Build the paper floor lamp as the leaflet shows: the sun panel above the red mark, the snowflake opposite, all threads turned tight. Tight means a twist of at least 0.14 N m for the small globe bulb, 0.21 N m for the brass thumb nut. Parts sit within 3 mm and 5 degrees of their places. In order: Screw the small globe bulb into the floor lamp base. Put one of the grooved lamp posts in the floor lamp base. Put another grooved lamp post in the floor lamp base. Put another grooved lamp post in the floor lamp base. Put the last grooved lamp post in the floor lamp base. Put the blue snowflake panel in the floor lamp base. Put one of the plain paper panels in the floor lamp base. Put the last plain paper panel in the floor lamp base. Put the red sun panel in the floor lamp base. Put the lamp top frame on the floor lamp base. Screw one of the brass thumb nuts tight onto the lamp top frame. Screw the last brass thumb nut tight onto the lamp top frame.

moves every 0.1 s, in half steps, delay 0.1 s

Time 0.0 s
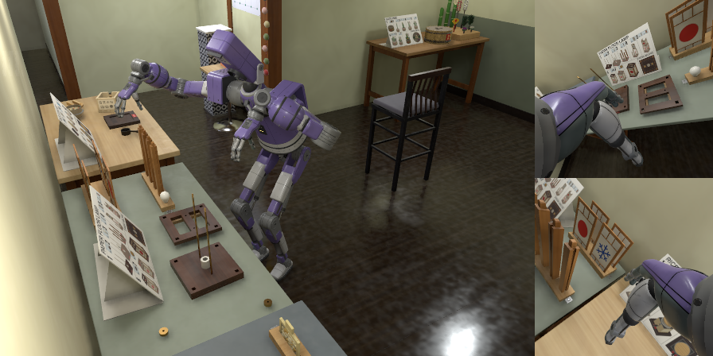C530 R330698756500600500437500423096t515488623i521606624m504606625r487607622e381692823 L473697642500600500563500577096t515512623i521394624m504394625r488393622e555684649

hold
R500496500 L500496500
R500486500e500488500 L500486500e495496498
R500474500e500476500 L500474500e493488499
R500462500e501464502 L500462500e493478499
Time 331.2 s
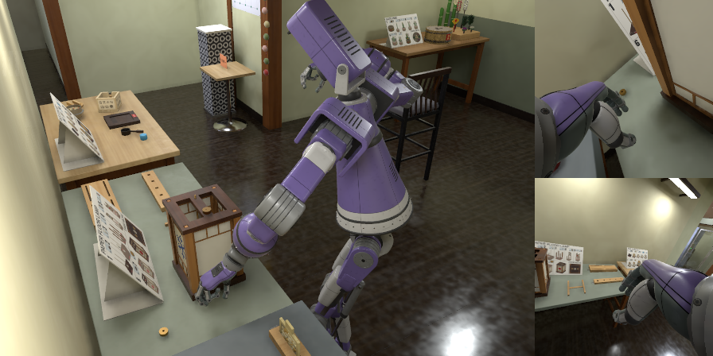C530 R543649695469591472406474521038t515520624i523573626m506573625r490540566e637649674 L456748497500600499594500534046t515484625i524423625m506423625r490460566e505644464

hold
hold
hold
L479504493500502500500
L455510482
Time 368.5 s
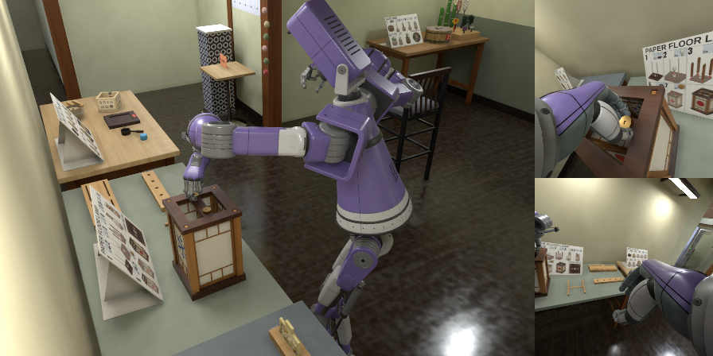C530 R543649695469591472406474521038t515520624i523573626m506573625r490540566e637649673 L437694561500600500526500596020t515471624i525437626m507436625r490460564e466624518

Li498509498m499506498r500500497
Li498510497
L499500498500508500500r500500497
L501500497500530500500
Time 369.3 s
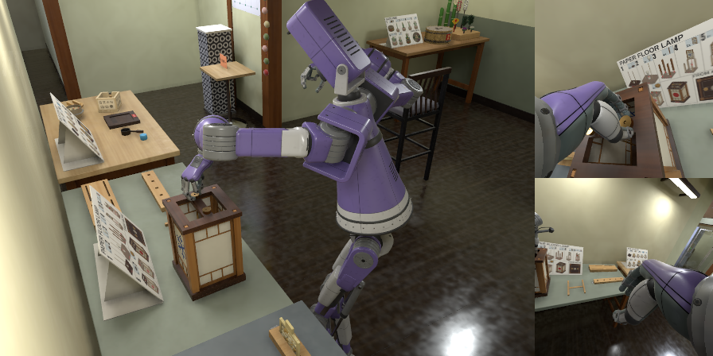C530 R543649695469591472406474521038t515520624i523573626m506573625r490540566e637649673 L437694561501600500570499571019t516471625i524437626m505437625r490459558e468622511

L500500500500614500500
L500500500502614499500e552510398
L502500499503610501500m500505498r499499499
L502498499503606501500
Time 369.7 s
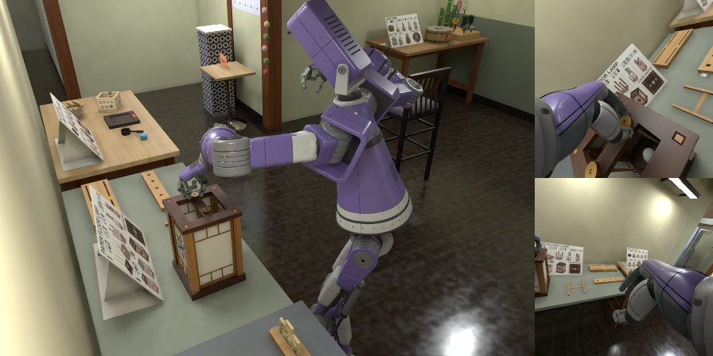C530 R543649695469591472406474521038t515520624i523573626m506573625r490540566e637649673 L437694561501600499599499485019t515471624i524436626m506436625r490458556e479623487

L502498499502600499500e544508445
L500500500502590499500t500487496
L500500500503576501500
L500500500503570501500
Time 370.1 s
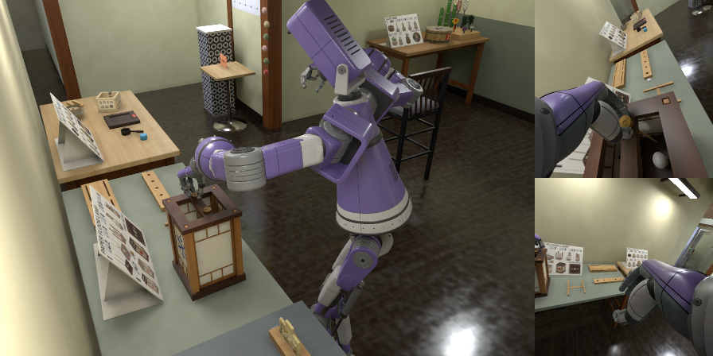C530 R543649695469591472406474521038t515520624i523573626m506573625r490540566e637649673 L437694561501600499573499432019t515470624i524436626m506436625r489457556e485625479

L500500500500568500500e499520498
L500500500500570500500
L500498500502570499500
L500498500502570499500t500493499i499505499m500503499e479520521
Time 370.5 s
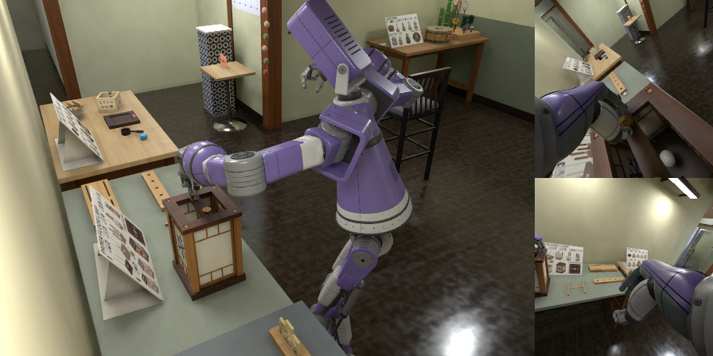C530 R543649695469591472406474521038t515520624i523573626m506573625r490540566e637649673 L437694561501600500530499405019t515470624i524436626m506436625r489457556e485628479

L500498500501564502500t500501500i500501500m500501500
Li500499500m500499500
L501500502500486500500t500501500i500498500m500498500
L502500499499450498500t500501500i500498500m500497500
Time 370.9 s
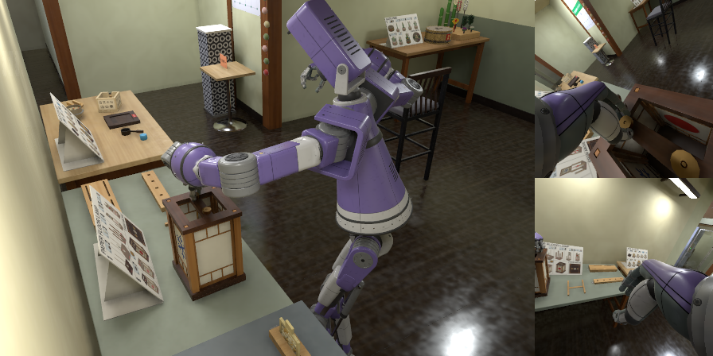C530 R543649695469591472406474521038t515520624i523573626m506573625r490540566e637649673 L437694561500600500498500400023t515473624i524435626m506435625r489457556e481631483

L502500499500434500500t500502500i500497500m500497500
L500500500500428500500t500503500i500497500m500497500
L500500500500426500500i500497500r500500501
L501500502500428500500r500501505
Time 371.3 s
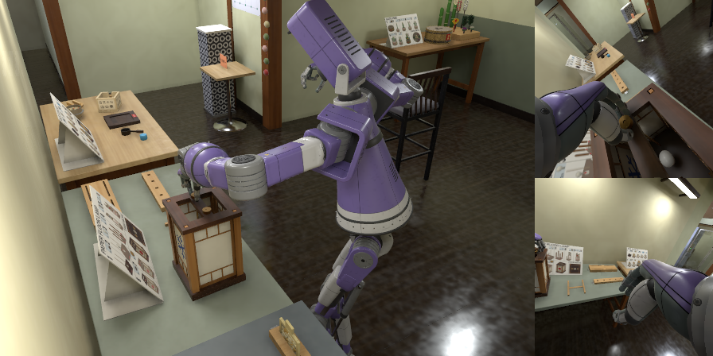C530 R543649695469591472406474521038t515520624i523573626m506573625r490540566e637649673 L437694561501600500546499411028t514475624i524432626m506431625r489457556e486630478

L501500502500428500500i500499499r501503506
L498498501500422500500r501503507
L497498499500412500500r501501505
L498500501498404501500t501500500r500500504e461492546
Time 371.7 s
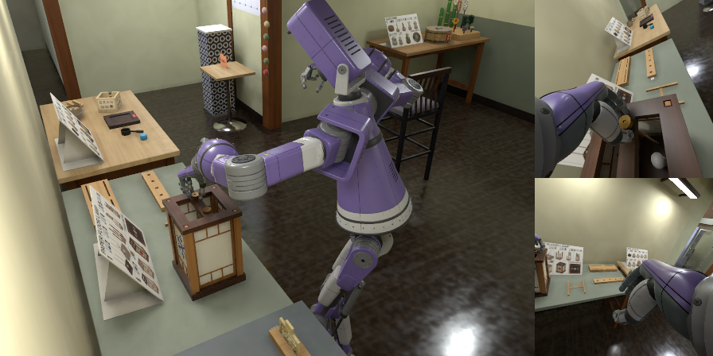C530 R543649695469591472406474521038t515520624i523573626m506573625r490540566e637649673 L437694561501600500586499449030t514476624i524430625m506431625r490460563e486630478

L498500501498394501500m501499500
L498500501498386501500e441490588
L500500500498386501500
L500500500497386499500e450498601
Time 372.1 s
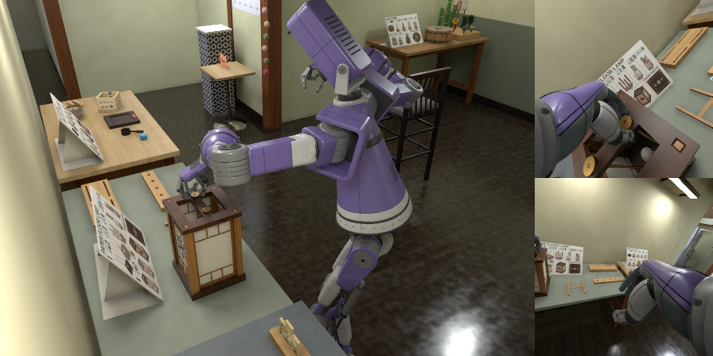C530 R543649695469591472406474521038t515520624i523573626m506573625r490540566e637649673 L437694561500600501597499525031t515476624i524430625m507430625r490460566e476628491

L500502500497384499500
L503502501497390499500t500497500i500502500m500502500e469492591
L503500501496410497500t500495500i500504500m500505500e481474574
L501498502499436498500e489472555
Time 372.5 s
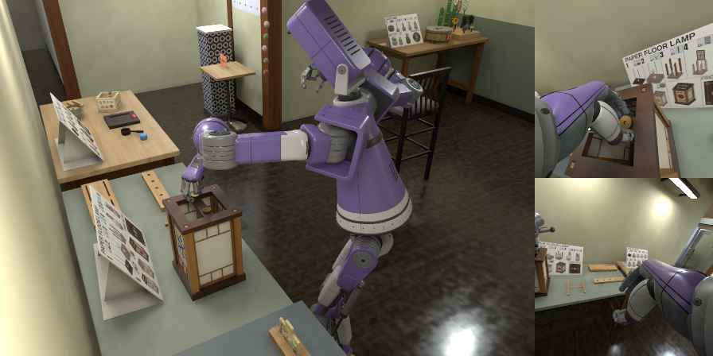C530 R543649695469591472406474521038t515520624i523573626m506573625r490540566e637649673 L437694561499600501548499588029t515475624i524431625m507431625r490460566e467628511

L502500499499464498500t500501500i500504500m500505500
Lt500501500i500504500m500505500
L500500500i500504500m500505500
L501500502500500500500i500504500m500505500
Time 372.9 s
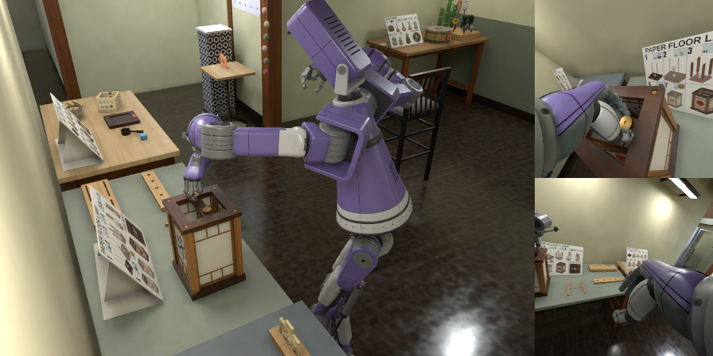C530 R543649695469591472406474521038t515520624i523573626m506573625r490540566e637649673 L437694560500600500527500596023t515475625i524436625m507437626r490460566e466624518

Lt500498500i499500500m500501500
Lt501492498i499502499m499503498
Lt501487497i499505498m499506497r500500497
Lt501484496i499507498m499508497
L500500500500504500500t501486497m500508497r500500497
L498500501500524500500i499507498r500500497
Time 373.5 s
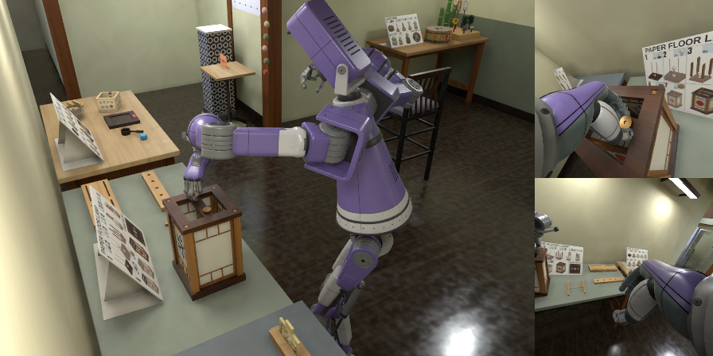C530 R543649695469591472406474521038t515520624i523573626m506573625r490540566e637649673 L437694561500600500527500596020t515472624i524437625m506437625r490460563e466624518

L499500503500548500500m500508497
L498500501500578500500r500500497e514484455
L498502501500600500500r500499497
L500500500500612500500e531490415
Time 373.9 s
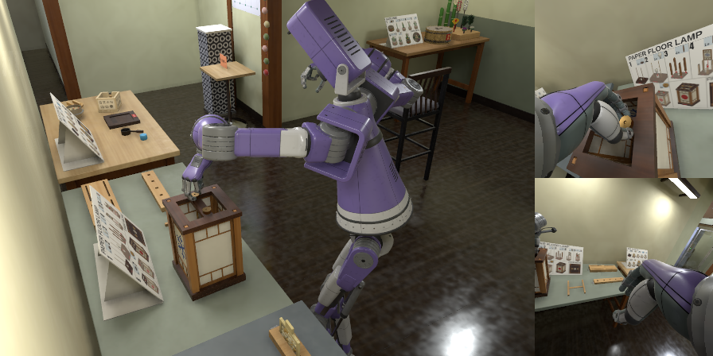C530 R543649695469591472406474521038t515520624i523573626m506573625r490540566e637649673 L437694561500600500558500582020t515472624i524437625m506437625r490460560e468623512

L501500502502614499500
L501502502502614499500r500499498e549506402
L501502502502612499500
L501500502500606500500
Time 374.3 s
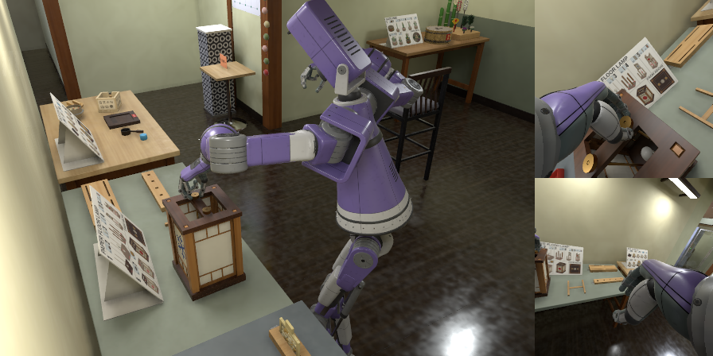C530 R543649694469591472406474521038t515520624i523573626m506573625r490540566e637649673 L437694561501600500600499501020t515472624i524437625m506437625r490458557e479623488

L501502502500602500500r500499499
L501502502502590499500e530504462
L503502501502578499500
L502502499502572499500
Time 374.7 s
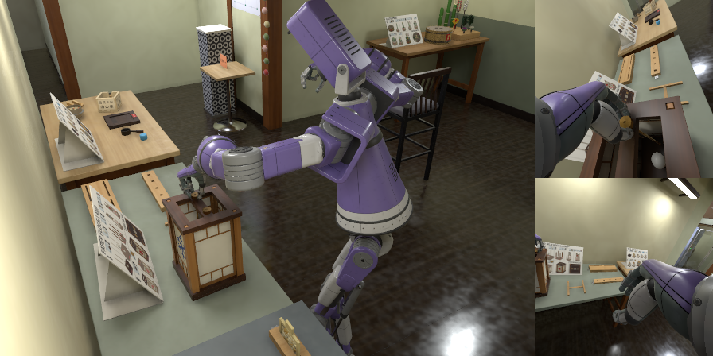C530 R543649695469591472406474521038t515520624i523573626m506573625r490540566e637649673 L437694561501600499581499441020t515472624i524438625m506437625r490457556e485625480

L500502500502570499500e501514497
L500502500500570500500e495526503
L501500502500572500500
L501500502502572499500t500491498i499504499m500505498e480530519
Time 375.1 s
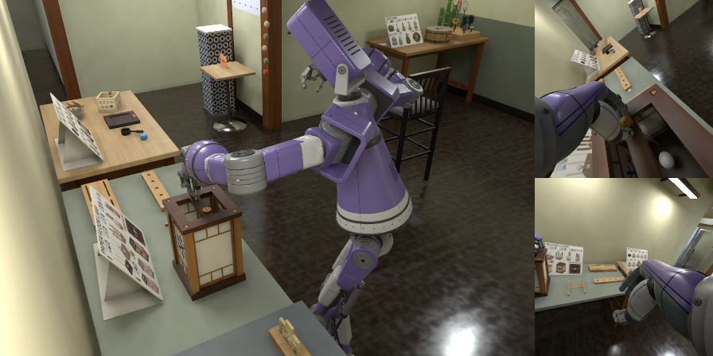C530 R543649695469591472406474521038t515520624i523573626m506573625r490540566e637649673 L437694561500600499541499409020t515472625i524438625m506437625r490457556e485627479

L501500502502564499500t500498500i500501500m500501500
L502500499500546500500t500501500i500499500m500499500
L502500499500502500500t500501500i500498500m500498500
L500502500500460500500t500502500i500498500m500498500
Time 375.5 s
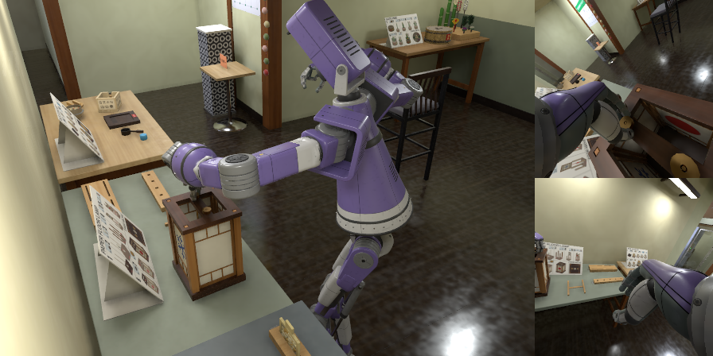C530 R543649695469591472406474521038t515520624i523573626m506573625r490540566e637649673 L437694561500600500497500400023t515474625i524437625m506437626r490457556e481632483

L500500500500438500500t500502500i500497500m500497500
L500498500500430500500t500503500i500496500m500494500r500501502
L500500500498426501500t500501500i500496500r500501505
L501500502500424500500r500501506
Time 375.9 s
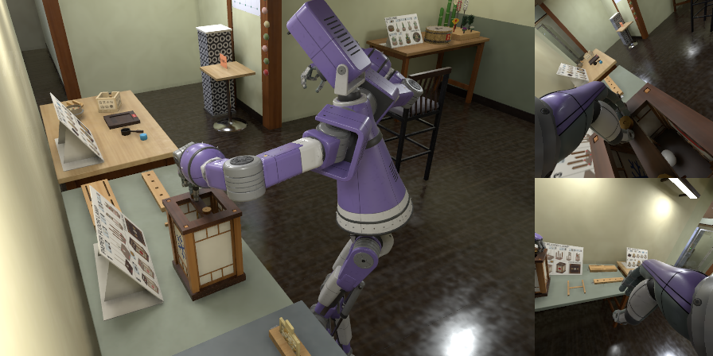C530 R543649695469591472406474521038t515520624i523573626m506573625r490540566e637649673 L437694561501600499541499409029t515477625i524433625m506432626r490458557e486631478

L501500502500424500500i500498500m500499499r500501506
L500500500500422500500r500501505
L498500501501414502500m500501500r500501504
L498500501498404501500
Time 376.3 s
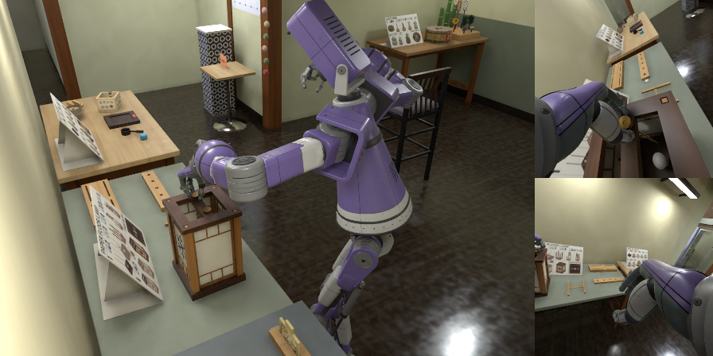C530 R543649695469591472406474521038t515520624i523573626m506573625r490540566e637649674 L437694561501600500584499446031t515477625i524430625m506430625r490459564e484631480

L498500501498396501500e450490565
L498500501498390501500
L498498501498388501500
L500502500497386499500e449500599
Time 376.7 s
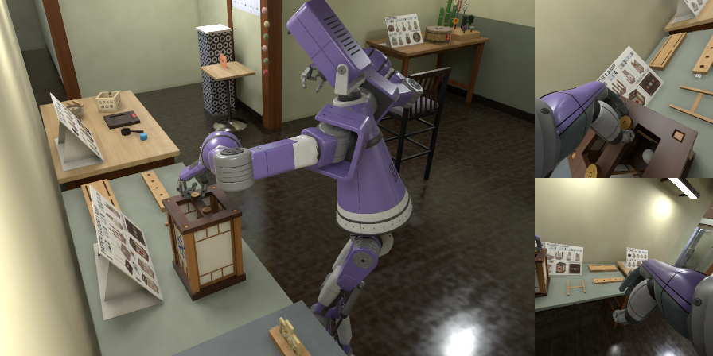C530 R543649695469591472406474521038t515520624i523573626m506573625r490540566e637649673 L437694561501600501599499511031t515477625i524430625m506430625r490460566e476630491

L500500500497386499500
L503502501497386499500t500496499i500501500m500502500e468488597
L503502501497404499500t500493499i500504500m500505500e478466582
L501498502497428499500m500505500e487456564
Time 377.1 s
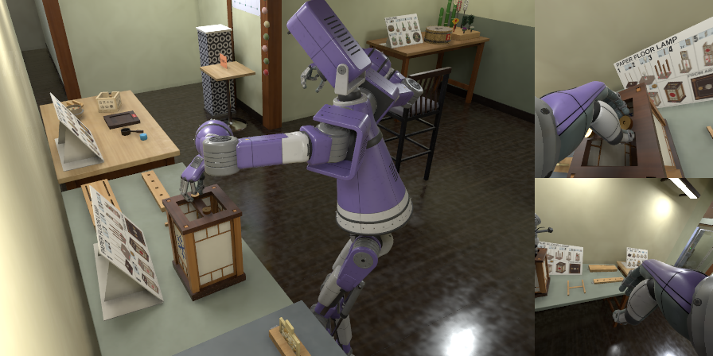C530 R543649695469591472406474521038t515520624i523573626m506573625r490540566e637649673 L437694561500600501558499581030t515476625i524430625m506431625r490460566e468629510

L502498499499456498500t500496500i500504500m500505500
Lt500502500i500504500m500500499
Lt500499500i499500500m500502499
Lt501492498i499502499m500503498r500500499
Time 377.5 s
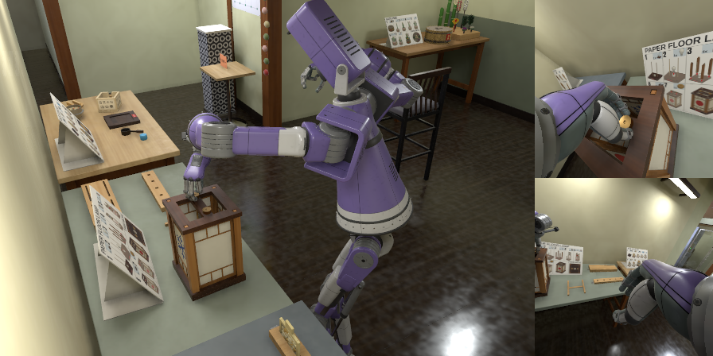C530 R543649695469591472406474521038t515520624i523573626m506573625r490540566e637649673 L437694561500600500526500596023t515473624i524435625m506435625r490460566e466624518

Lt502486496i499503498m500506498r500500497
Li499505499
Lt501488497m499506498r500500497
Li499506499r500500497
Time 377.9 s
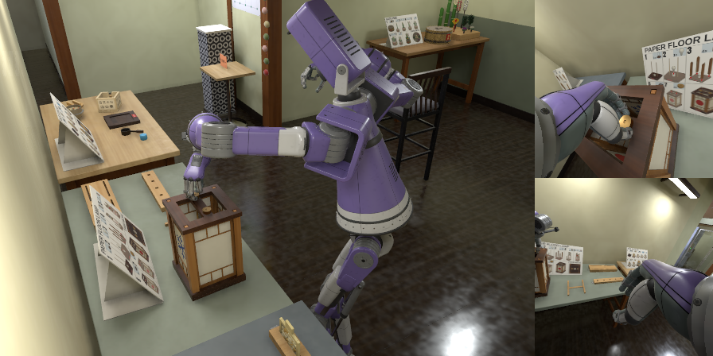C530 R543649695469591472406474521038t515520624i523573626m506573625r490540566e637649673 L437694561500600500527500596020t515470624i523435625m507436625r490460563e466624518

hold
Lr500500497
L500500500500508500500t502487496r500499497
L500500500500530500500e504488487
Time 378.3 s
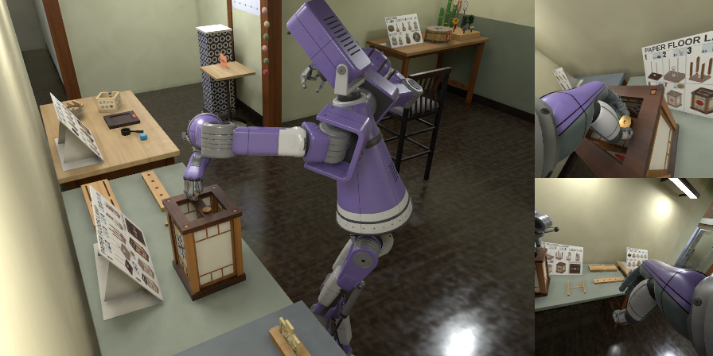C530 R543649695469591472406474521038t515520624i523573626m506573625r490540566e637649673 L437694561500600500527500596020t515471624i523435625m506436625r490460560e466624518

L499500498500556500500r500499497
L499500498500586500500
L497500499500604500500e525488425
L497500499500610500500t500487496i500506498r500499499
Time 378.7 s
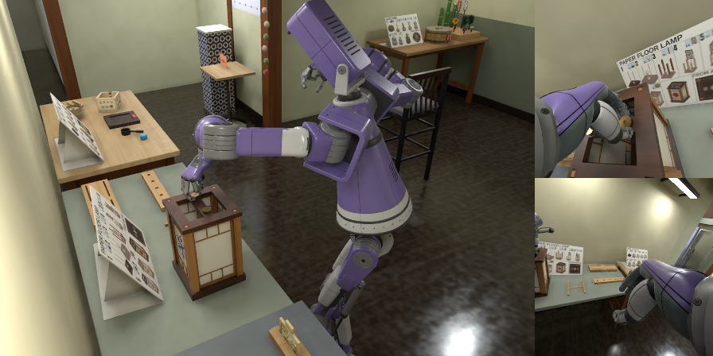C530 R543649695469591472406474521038t515520624i523573626m506573625r490540566e637649673 L437694561500600500570500572020t515471624i523435625m506437624r490458556e468622511

L497500499502616499500e544500400
L500502500502616499500
L500500500502614499500
L500500500502606499500
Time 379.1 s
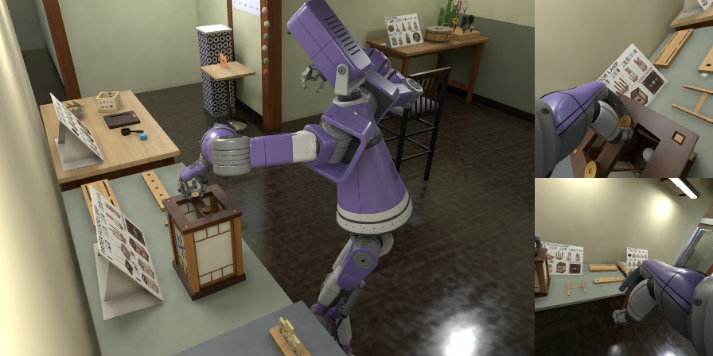C530 R543649695469591472406474521038t515520624i523573626m506573625r490540566e637649673 L437694561501600499600499496019t515471624i524435625m506437624r490457556e476622492

L500500500503600501500
L500500500502586499500
L500500500502578499500
L498500501502572499500
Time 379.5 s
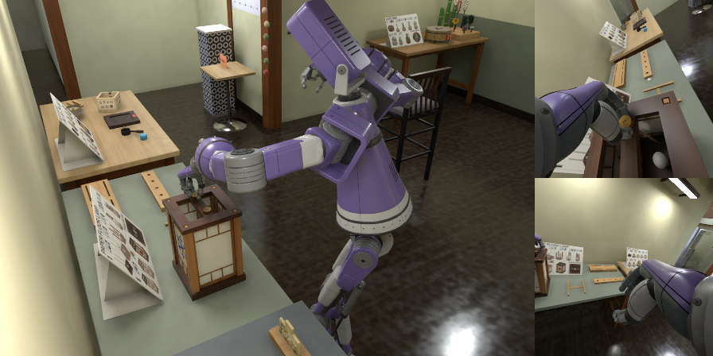C530 R543649695469591472406474521038t515520624i523573626m506573625r490540566e637649673 L437694561501600499573499432019t514470624i524435625m506437624r490457556e485625479

L498500501500570500500e496514502
L498500501501570502500
L500500500502572499500t500488497r500499500e485530514
L501500502502568499500t500494499i499503500m500502500
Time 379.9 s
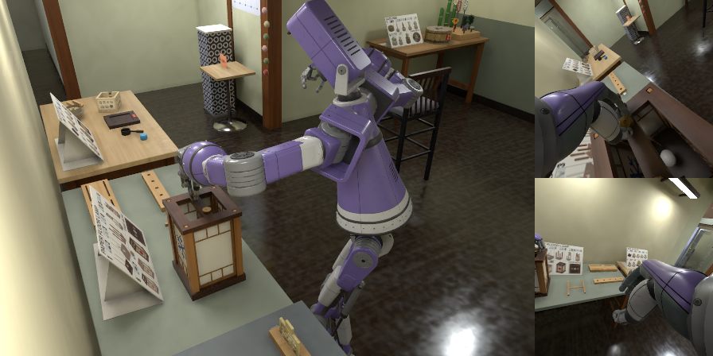C530 R543649695469591472406474521038t515520624i523573626m506573625r490540566e637649673 L437694561500600499523499403019t515471624i524435625m506437624r490457556e484630480

L501500502500562500500t499500500i499500500m500499500r500501500
L501500502500530500500t500501500i500499500r500501500
L501500502500484500500t500501500i500498500m500498500
L500500500498448501500t500501500i501497500m500497500
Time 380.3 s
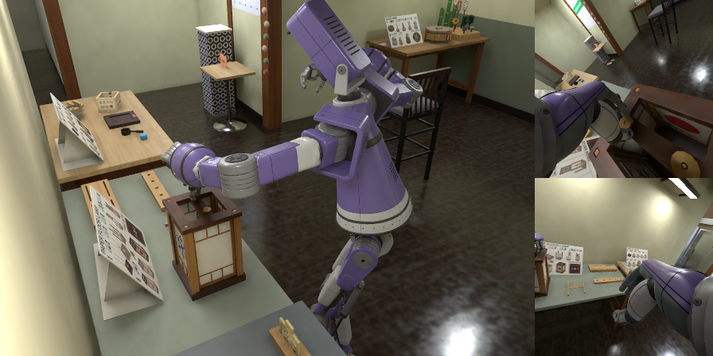C530 R543649695469591472406474521038t515520624i523573626m506573625r490540566e637649673 L437694561500600500504500400023t515473624i523434625m506436625r490458556e482631482

L502500499500432500500t500501500
L502500499500426500500i500499500
L500500500500424500500t500501499
L501500502500424500500t500501500m500498500r500501503
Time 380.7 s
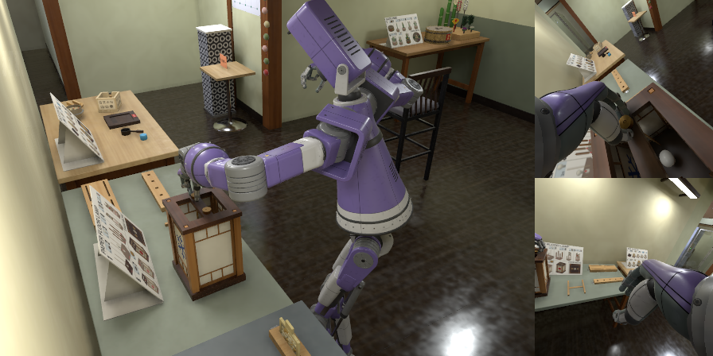C530 R543649695469591472406474521038t515520624i523573626m506573625r490540566e637649673 L437694561500600499554499416026t514474624i524432625m506433625r490458556e486630478

L500500500500424500500t501502500i500499500r500501505
L498500501500416500500m501498500r500502508
L498500501501408502500
L498500501499402503500i500499500r500501505
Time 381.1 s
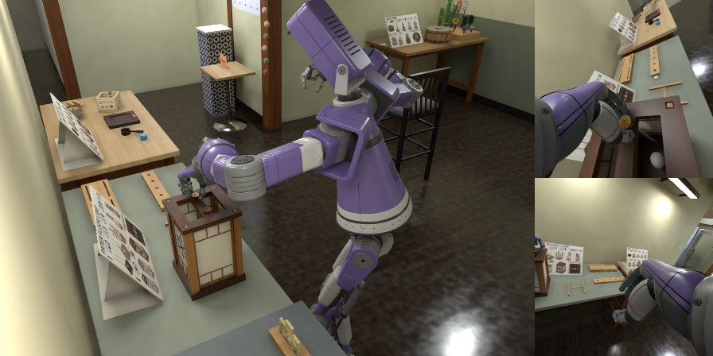C530 R543649695469591472406474521038t515520624i523573626m506573625r490540566e637649673 L437694561501600500589499454029t515476624i524431625m506431625r490460562e485631479

L498500501498392501500e445494574
L498500501500388500500
L500500500498386501500
L502502499497386499500e452504600
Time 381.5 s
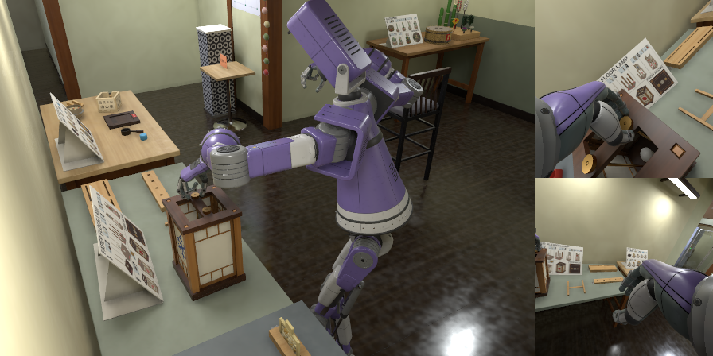C530 R543649695469591472406474521038t515520624i523573626m506573625r490540566e637649673 L436694561500600501595500531030t515476624i524431625m507431625r490460565e475630493

L503502501496384497500e460496600
L501500502496396497500t500496500i500503500m500503500e471476590
L501500502497416499500i500504500e483460573
L502500499497442499500m500504500e491464549
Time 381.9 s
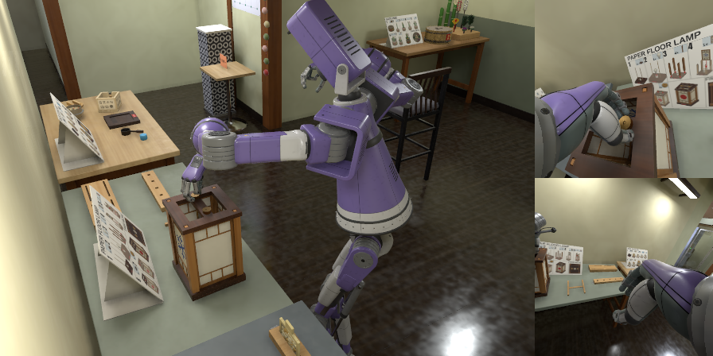C530 R543649695469591472406474521038t515520624i523573626m506573625r490540566e637649673 L437694561500600500544500590027t515474624i524432625m507432625r490460566e467629512

L502496499500472500500t500497500i500504500m500504500
Lt500502500i500504500
L500500500i500504500m500499500
Lt499500500i500499500m499500500
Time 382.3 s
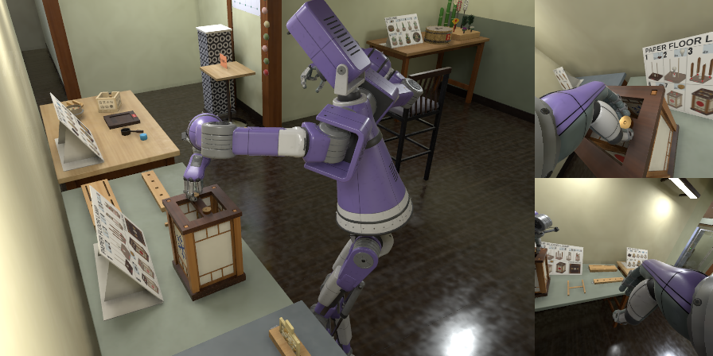C530 R543649695469591472406474521038t515520624i523573626m506573625r490540566e637649674 L437694561500600500526500597023t515474624i524436625m507435625r490460566e466624518

Lt500494499i499501499m500502499
Lt501489498i499503499m500505499r500500497
Lt501490498
Li500505499r500500497
L500500500499508498500t501491498m499505498r500500497
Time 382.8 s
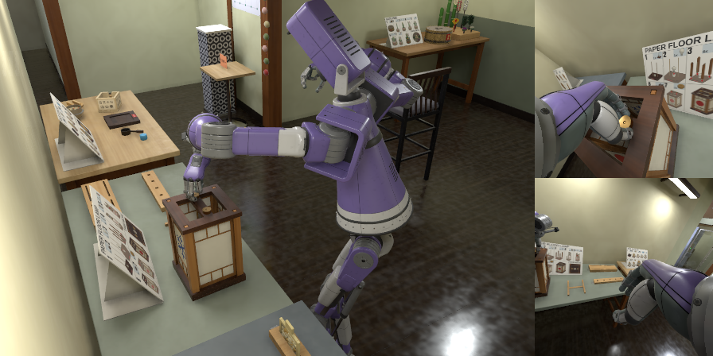C530 R543649695469591472406474521038t515520624i523573626m506573625r490540566e637649673 L437694561500600500526500596021t515472624i524436625m507435625r490460563e466624518

L500498500499528498500t501490498i499505499m499506498
L502498499500552500500r500500497
L502500499500576500500t499490497r500499497e514484453
L500500500500592500500t498489497i499506498
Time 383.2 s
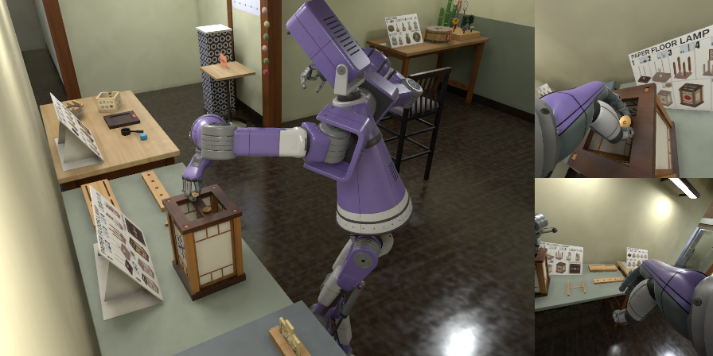C530 R543649695469591472406474521038t515520624i523573626m506573625r490540566e637649673 L437694561501600499559500581020t517471624i523436625m506436625r490460559e467622512

L500500500502598499500t498487496i499507498m500506498r500499498
L502498499502594499500r500499498e532496421
L502498499500574500500
L500498500500560500500t497487497r500499499
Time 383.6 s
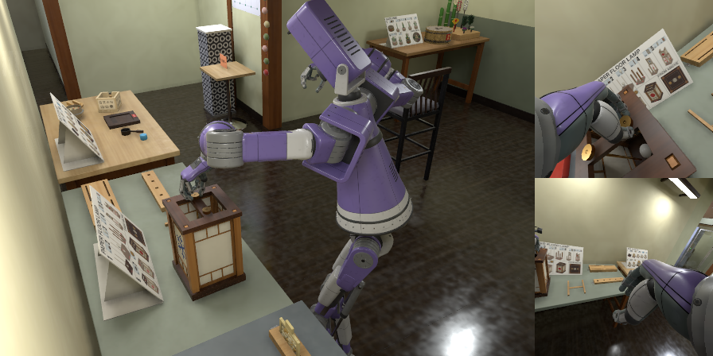C530 R543649695469591472406474521038t515520624i523573626m506573625r490540566e637649673 L437694561501600499594500533019t518471624i523436625m505437625r490459557e472622501

L500498500502554499500
L499498498502554499500t495488497r500499499
L499500498503552501500e528504457
L499500498503546501500t493488496
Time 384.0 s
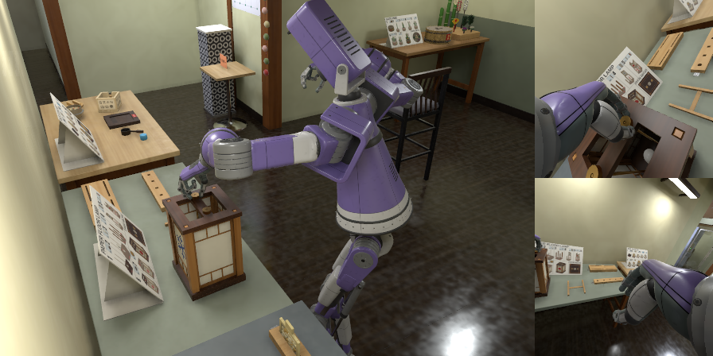C530 R543649695469591472406474521038t515520624i523573626m506573625r490540566e637649673 L437694561501600499600499493019t519471624i523436625m505437625r490457556e477623490

L499500498500542500500e523516466
L499500498500534500500t491488496
L499500498502518499500
L499500498
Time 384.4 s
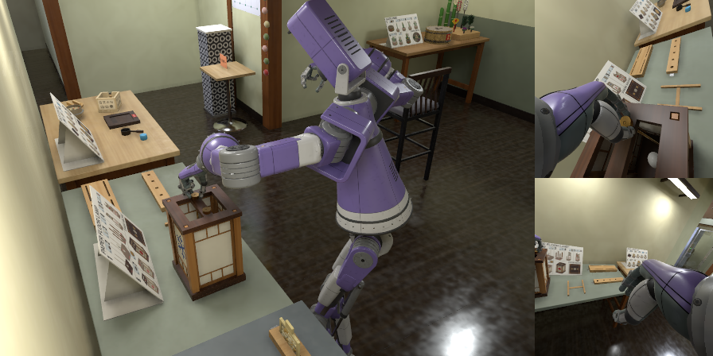C530 R543649695469591472406474521038t515520624i523573626m506573625r490540566e637649673 L437694561500600499594500467019t515471624i524436625m505437625r490457556e482625483

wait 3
Lt499489497i499507498m501504498
Lt499496499i500503499m500502499
Lt500501500i500499500m500499500
L500500500500498500500
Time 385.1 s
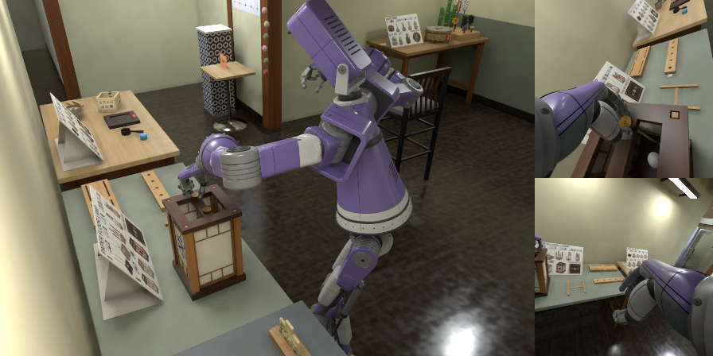C530 R543649695469591472406474521038t515520624i523573626m506573625r490540566e637649673 L437694561500600500594500466021t513472624i524435625m505437625r490457556e482625483

L500500500500478500500t500502500i500498500m500498500
L500500500498454501500t500502500i500498500m500497500
L501500502498426501500t500504500i500496500m500496500
L501500502500408500500t502496500i500504500m501502500r500503511
